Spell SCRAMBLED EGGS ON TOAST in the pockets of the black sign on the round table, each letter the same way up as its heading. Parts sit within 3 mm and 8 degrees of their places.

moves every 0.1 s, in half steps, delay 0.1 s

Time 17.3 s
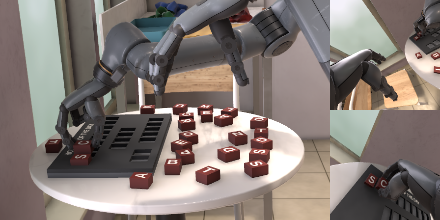C516 R452595516500600500401500511031t517523623i526570624m506570624r486543557e555550557 L510547443501600500600499500096t517513622i529394623m506393625r482393621e580570419

hold
hold
R502506502t500507499i500497499m500497499
R505514503502500502500t500501500i500499500m500499500
R502518502t500499500i500501500m500501500
R500516500t500499500i500502500m500502500
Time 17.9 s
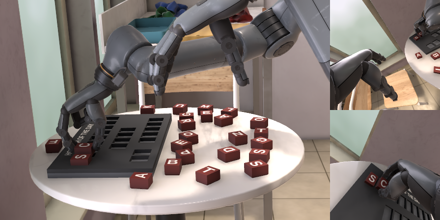C516 R452597516500600501401499510033t516521623i526571625m506570625r486543556e556551557 L510547443501600500600499500096t517513622i529394623m506393625r482393621e580570419

R500510500t500498500i500502500m500502500
Rt500497500i500503500m500503500
Rt500496500
Ri500502500
R502500500t500496500m500501500
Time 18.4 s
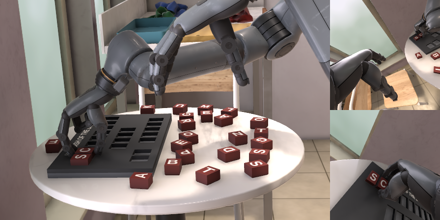C516 R452599516499600501401499510038t516519623i526574625m506574625r486543556e557551557 L510547443501600500600499500096t517513622i529394623m506393625r482393621e580570419

R502492500t500491500i501506500m500506500r500498504
R502482502500496500500t501490500m500506500r500499505
R510472508500480500500t501496500m500505500r500499505e507482533
R521472520500460500500t500501500i500502500r500499506
R535484534500434498500
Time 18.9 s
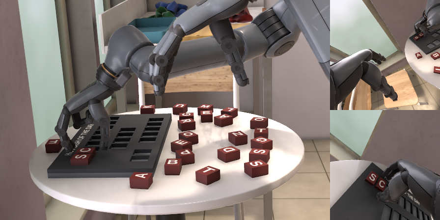C516 R454595518500600501400500500053t517510623i527580625m506581625r487541562e558548563 L510548442501600500600499500096t517513622i529394623m506393625r482393621e580570419

R545494542500414498500r500499504
R550498545500408500500
R548498545500408498500r500500501
R548498545502408498500
R548496545500406498500
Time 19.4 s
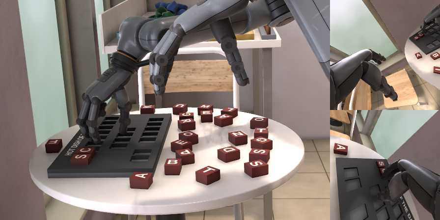C516 R466593529500600502430501429052t517512623i527581625m506581625r487540567e563531580 L510547443501600500600499500096t517513622i529394623m506393625r482393621e580570419

R550498547500402498500
R552496546498398498500
R553498548499396496500
R553498548499396496500
R555498548500396498500
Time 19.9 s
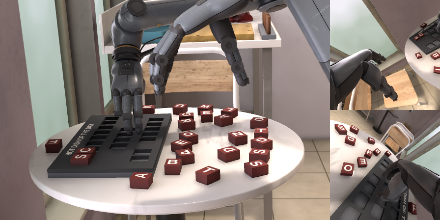C516 R479593541499600501506501400052t517512623i527581625m506581625r487540567e559528580 L510547443501600500600499500096t517513622i529394623m506393625r482393621e580570419

R555500550502396498500
R555500550502394498500
R553498548502396498500e487472505
R553498550502396498500e496448519
R555498550502398498500e503440526
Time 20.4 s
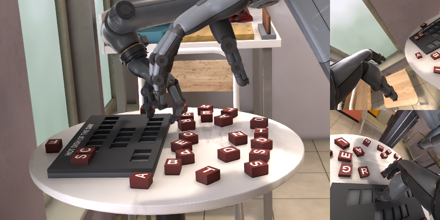C516 R495593555499600500591501458052t517512623i527581625m506581625r487540567e554521579 L510547443501600500600499500096t517513622i529394623m506393625r482393621e580570419

R552502544502408498500e513452526
R542510536502424498500
R528514525502448498500
R513514514502474500500
R503510505500490500500
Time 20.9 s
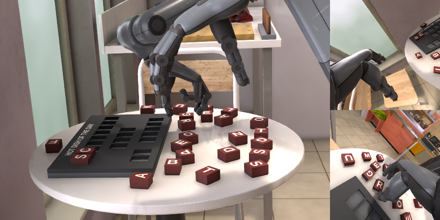C516 R506594565501600500597500523052t517512623i527581625m506581625r487540567e558514584 L510547443501600500600499500096t517513622i529394623m506393625r482393621e580570419

R502506500
R500504500
R500502500
hold
hold
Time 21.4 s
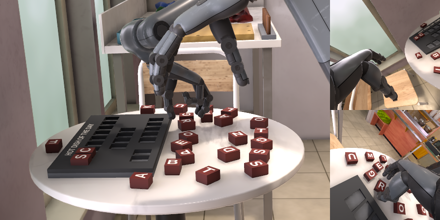C516 R506596565501600500596500528052t517512623i527581625m506581625r487540567e558514584 L510547443501600500600499500096t517513622i529394623m506393625r482393621e580570419

R502514498t500505500i500495500m500495500
R501528496500502498500
R502526498t500505500i500495500m500495500
R500514500t500504500i500495500m500495500
Rt500504500i500495500m500495500
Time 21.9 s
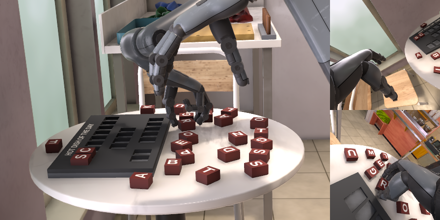C516 R507601565502600500596499527041t517517623i526575625m506575625r487540567e557517583 L510547443501600500600499500096t517513622i529394623m506393625r482393621e580570419

Ri500495500m500495500
R500500500t500503500i500495500m500495500
R500498498t500504500i500495500m500495500
R497488496500506500500t500501500i500499500m500499500
R491476494502516500500t501506499i500499499m500498499r500500499
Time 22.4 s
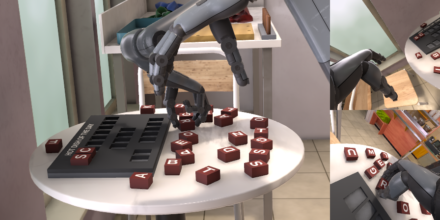C516 R507601565502600500596499526033t517520624i526569625m506569625r487540567e557517583 L510547443501600500600499500096t517513622i529394623m506393625r482393621e580570419

R479468486502538500500t501511498i500496499m500496498r500500497
R468466476500560500500t501513498i500494499m500494498
R457476468500580500500r500500497
R452492463500592500500t501513498i499493499m500493498r500500497e480506482
R451498461500598500500r500500497
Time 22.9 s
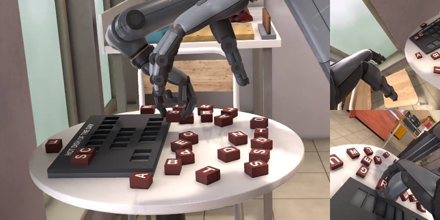C516 R497594558502600500594499465031t517522623i526569625m506569625r487540563e552518579 L510547443501600500600499500096t517513622i529394623m506393625r482393621e580570419

R449498461500596502500r500500497
R452500463500596502500
R450500463500598502500r500501497
R450500463500598502500e526496519
R450500463501598504500e530490525
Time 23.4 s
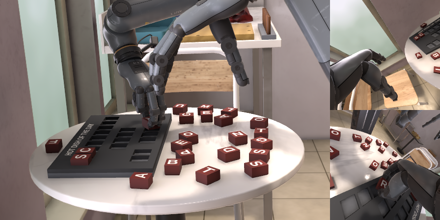C516 R484594548502600501537500407031t517521624i526569625m506569625r487541559e553520579 L510547443501600500600499500096t517513622i529394623m506393625r482393621e580570419

R452500463501596504500r500501499e532490524
R452500463501596504500e531490522
R454500467501590504500e522486518
R459500468501582504500r500501499
R461500467499576504500
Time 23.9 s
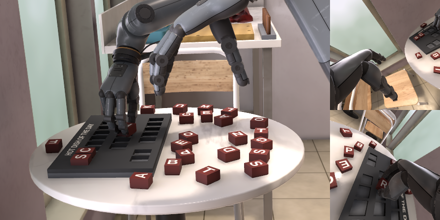C516 R471594539502600502451502413031t517521624i526569625m506569625r487542557e559517584 L510547443501600500600499500096t517513622i529394623m506393625r482393621e580570419

R463500467499572504500e511530496
R465498468501570504500e515566485
R463500467501578504500e507576472
R456500466501584506500e491576457
R459500468501580506500
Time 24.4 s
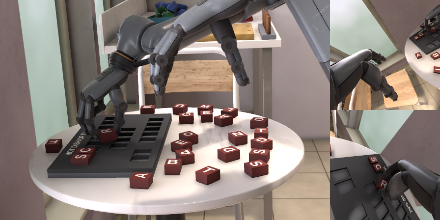C516 R459594530501600500403501474031t517521624i526569625m506569625r486543556e560531579 L510547443501600500600499500096t517513622i529394623m506393625r482393621e580570419

R466502472501568504500
R478502480502544502500
R490504490502522502500
R497506496502508502500
hold
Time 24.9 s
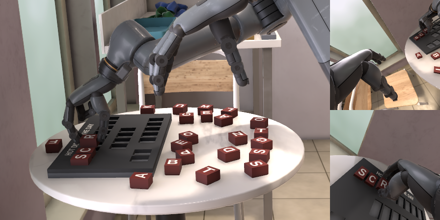C516 R453595525500600501401500511031t517521624i526569625m506569625r486543556e555539569 L510547443501600500600499500096t517513622i529394623m506393625r482393621e580570419

R500502500
hold
hold
R500502500t500513497m500494498
R500510500498498500500t500506499i500497499m500497499
R498518500494498499500t501500500i500501500m500500501
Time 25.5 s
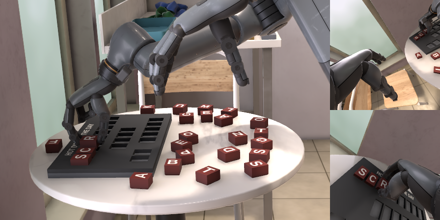C516 R453596525500600501401500511031t517521624i526569625m506569625r486543556e555539569 L510547443501600500600499500096t517513622i529394623m506393625r482393621e580570419

R498514500t501499500m500501500
R500508500t500499500i500502500m500502500
Rt500498500i500502500m500502499
R502502500t500497500i500503500m500504500
Rt500495500i501505500m500506500r500499504
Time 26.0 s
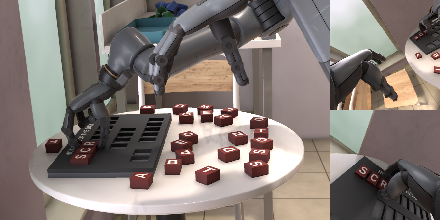C516 R453599525500600498400500510035t517519624i526571625m506571625r486543556e556540569 L510547443501600500600499500096t517513622i529394623m506393625r482393621e580570419

R500502500m500504500r500498506
R500500500t500496500r500498506
R500492500t500492500i501505500m500507500r500499505
R502482498t500492500m500507500r500500504
R508472488t500498500m500504500r500500503
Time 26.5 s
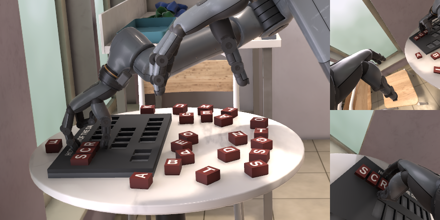C516 R453598525500600498400500510051t517511624i526578625m506579625r487540564e556540569 L510547443501600500600499500096t517513622i529394623m506393625r482393621e580570419

R519472474500502500500t500502500
R537482450502506500500t500503500m500499500
R552494426502508500500
R563498409502510500500e503526477
R570500404502512500500e502528469
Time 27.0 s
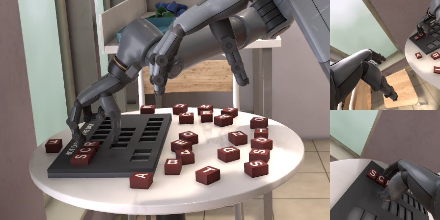C516 R461593515500600499401500513052t517512624i527580625m506581625r487540566e557542568 L510547443501600500600499500096t517513622i529394623m506393625r482393621e580570419

R570500404500510500500e500532461
R569502406500510500500e497534456
R557506421502508500500e495528456
R542512438502506500500
R525514464
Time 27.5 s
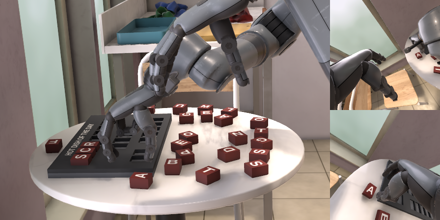C516 R480594488500600501403499523052t517512624i527580625m506581625r487540566e557552555 L510547443501600500600499500096t517513622i529394623m506393625r482393621e580570419

R511514485
R502510498
R500508500
R500504500500502500500
hold
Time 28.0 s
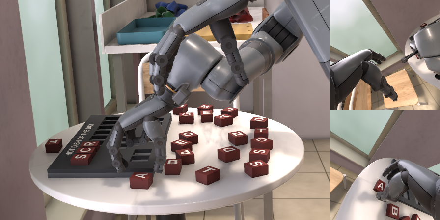C516 R482597485500600501403499524052t517512624i527580625m506581625r487540566e557553554 L510547443501600500600499500096t517513622i529394623m506393625r482393621e580570419

hold
R500514500t500503500i500497500m500497500
R500528502500500498500t500505500i500495500m500495500
R500524502i500495500m500495500
R500512500t500504500i499495500m500495500
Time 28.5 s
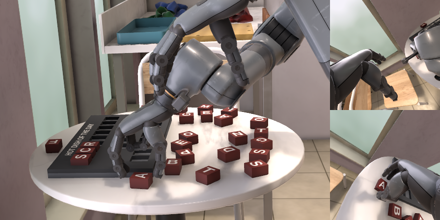C516 R482600485500600501403500525047t517514624i526578625m506578625r487540566e558554553 L510547443501600500600499500096t517513622i529394623m506393625r482393621e580570419

Rt500504500i499494500m500495500
Rt500504500i499494500m500495500
R500500500t500504500i499494500m500495500
R500498502t500504500i499494500m500495500
R497486507t500499500i500499500m500495500
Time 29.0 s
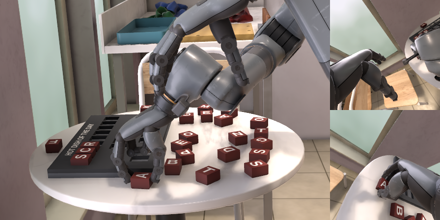C516 R482601485500600501403500525034t517520624i526570625m506571625r487540566e558554553 L510547443501600500600499500096t517513622i529394623m506393625r482393621e580570419

R489472517t500504499i500497499m500499499
R476458542500496500500t501510498i500495498m500498498r500500498e492476532
R463452569500494500500t501516497i499493498m500496498r500500497e496466550
R451464590500492500500e503462555
R443482600500490500500m500495499r500500497e507462552
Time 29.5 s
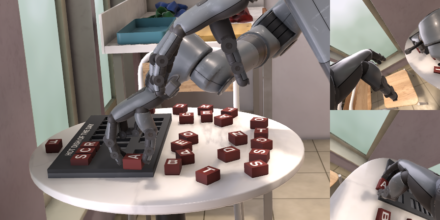C516 R477593494500600501403500523031t517520623i525568625m506569624r487540565e557549560 L510548443501600500600499500096t517513622i529394623m506393625r482393621e580570419

R440492604500490500500r500500497e508462549
R440498604500492502500i499492498m500494498e508466541
R442500604500492502500r500500497e505466534
R446500595500492500500
R458508574500492500500
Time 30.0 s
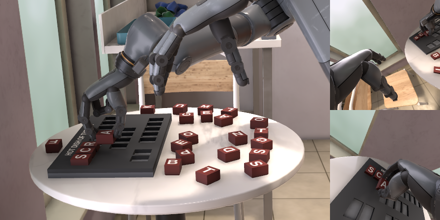C516 R461591522500600501401500514031t517521623i525568625m506569624r487540560e559539572 L510547443501600500600499500096t517513622i529394623m506393625r482393621e580570419

R470518553r500501498
R485520528500498502500
R495516507
R502512500r500501499
R502506500
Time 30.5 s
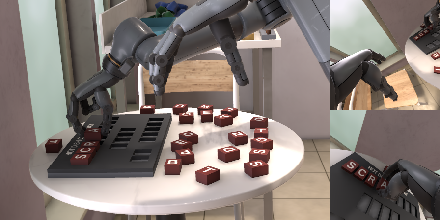C516 R454595534500600501401500510031t517521623i525568625m506569624r487541557e559537573 L510547443501600500600499500096t517513622i529394623m506393625r482393621e580570419

R500502500
hold
hold
hold
R500504498500504498500t501507499i500496499m500497499
R498508498500508498500t499500500i500499500m500499500
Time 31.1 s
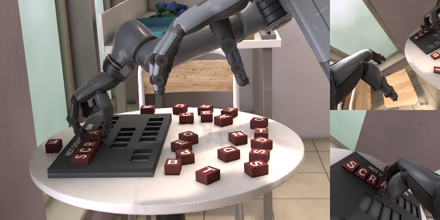C516 R454596534500600501401500511031t517521623i525568625m506569624r487542557e559538573 L510547443501600500600499500096t517513622i529394623m506393625r482393621e580570419

R498512498t500499500i500501500m500501500
R500514498t500499500i500502500m500502500
R502510500t500499500i500503500m500503500
R500504500t500498500i500503500m500503500
Rt500496500i500504500m500504500
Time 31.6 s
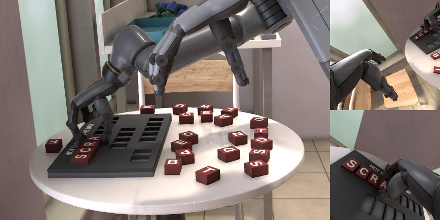C516 R454599534501600501401500514036t516518624i526571625m506571624r486542557e558539571 L510547443501600500600499500096t517513622i529394623m506393625r482393621e580570419

Rt500498500i500505500m500504500r500499503
R500498500t501503500i500501500m500499500r500499505
R502490500t501503500i500498500m500499500r500498509
R502480500t501508499i500495499m500497499r500499506
R505474497t500502500i500499500m500499500r500500504
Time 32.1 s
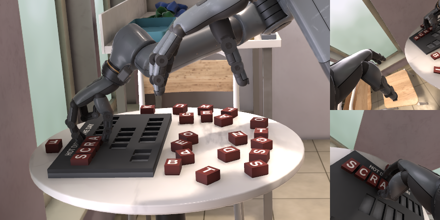C516 R454597534501600501401500514036t517520623i526572625m506573624r487540565e558539572 L510547443501600500600499500096t517513622i529394623m506393625r482393621e580570419

R514472489i500501500r500500502
R535482472
R556494456m500501500
R574500442e529512510
R582500434500502500500e528514508
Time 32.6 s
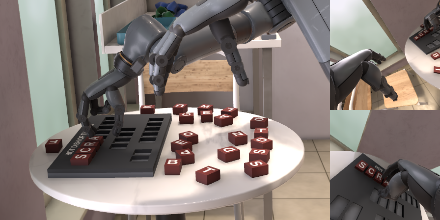C516 R466593525500600501401500514036t517520624i526573625m506573624r487540567e563540575 L510547443501600500600499500096t517513622i529394623m506393625r482393621e580570419

R586500431e529518502
R588502431
R587502429
R582502434
R570508445
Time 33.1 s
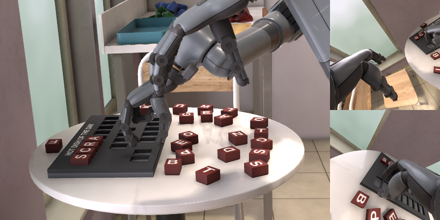C516 R489593506500600501401500515036t517520624i526573625m506573624r487540567e571546573 L510547443501600500600499500096t517513622i529394623m506393625r482393621e580570419

R554516456
R531516473e504512491
R512514489e502504498
R504510497
R502508500
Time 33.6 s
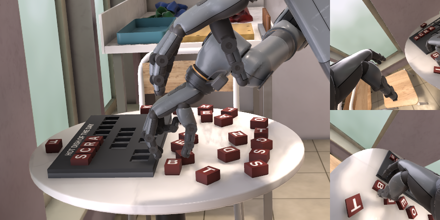C516 R497596500500600501401500515036t517520624i526573625m506573624r487540567e573549571 L510547443501600500600499500096t517513622i529394623m506393625r482393621e580570419

hold
hold
hold
R498512500
R498522500
R500520500498500500500
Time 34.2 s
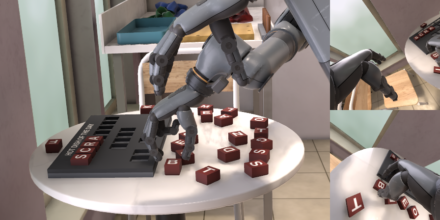C516 R497599500501600501401500514036t517520624i526573625m506573624r487540567e573550570 L510547443501600500600499500096t517513622i529394623m506393625r482393621e580570419

R500512500
R500506500
hold
Rm500500501
hold
Rt500503500i500497500m500499501
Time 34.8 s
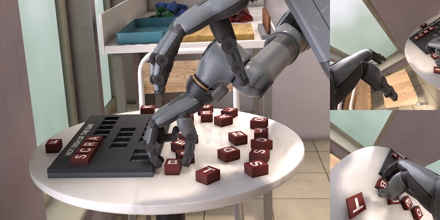C516 R497601499500600500401500515035t517520624i526573625m506572624r487540567e574551570 L510547443501600500600499500096t517513622i529394623m506393625r482393621e580570419

R502504500t500505500i500495500m500496500
R500506500t500505500m500495500
R500504500t500504500i500495500m500495500
R500500500t500499500i500495500m500495500
R500490502t500502500i500499500m500499500
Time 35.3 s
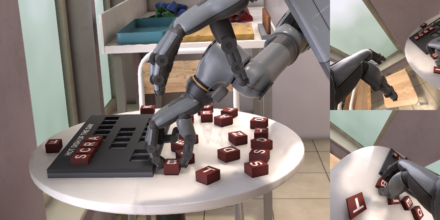C516 R497601499500600500401500514027t517524624i525567625m506567625r487540567e574551570 L510547443501600500600499500096t517513622i529394623m506393625r482393621e580570419

R497478505500496500500t501509498i500498499m500498499r500500498
R485464517500484500500t501515497i500497499m500497498r500500497
R473460536500468500500i500495499m500495498r500500497e492444549
R455474560502446498500t501513497i499493499m500493498r500500497
R438488578502430498500i499492498r500500497
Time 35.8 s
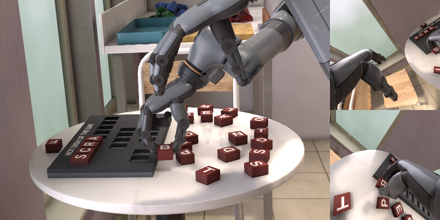C516 R493594505500600500400500497025t517526623i525568625m506568625r487540564e573544576 L510547443501600500600499500096t517513622i529394623m506393625r482393621e580570419

R435494581500428500500r500500497
R438496578498430500500r500500497
R444496573498436498500
R447496568498442500500r500501497
R450498563500446500500
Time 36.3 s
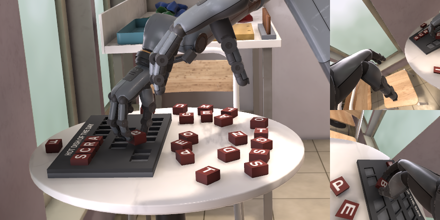C516 R475593528501600500425501434024t517526624i525567625m506567625r487541559e565516587 L510547443500600500600500500096t517513622i529394623m506393625r482393621e580570419

R450498563500446500500
R448498564500442500500r500501499
R446498566498436500500
R451500561498440498500
R458504552500452500500
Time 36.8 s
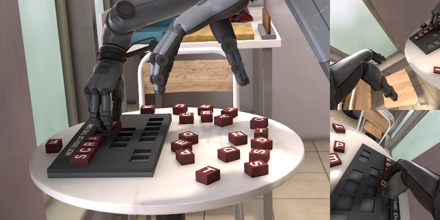C516 R462593544501600500465500406024t517526624i525567625m506567625r487542557e553518580 L510547443500600500600500500096t517513622i529394623m506393625r482393621e580570419

R468506541500462500500
R483508528502476500500
R493508514502490500500
R500508508
hold
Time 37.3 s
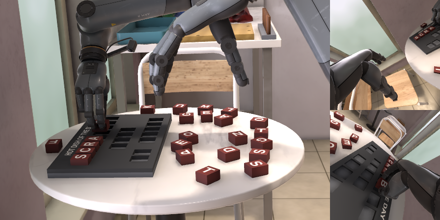C516 R456594551501600499489499401024t517526624i525567625m506567625r487542557e537520563 L510547443501600500600499500096t517513622i529394623m506393625r482393621e580570419

R500502502502500502500
hold
hold
R500500502i500494498r500501499
R499506504t500506499i500497499m500497499
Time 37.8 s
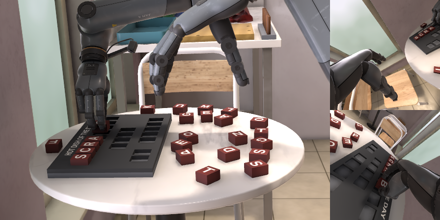C516 R456595552501600500489500401024t517526624i525567625m506567625r486542557e538521563 L510547443501600500600499500096t517513622i529394623m506393625r482393621e580570419

R499512504498498500500t500499500i500500501m500501500r500499500
R498516502i500501500r500499501
R500516500t500499500i500501500m500502500
R500510500t500498500i500502500m500502500
Rt500497500i500503500m500503500
